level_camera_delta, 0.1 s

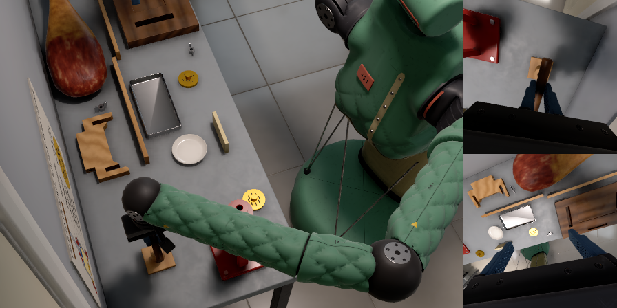R -237 1094 1142, 0 100 0, -26 0 97, 110. L -164 1317 549, 0 100 0, -94 0 -34, 17. Camera 1439, 1 86 51, 100 -1 0

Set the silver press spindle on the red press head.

R500500500 L500477500500500500483
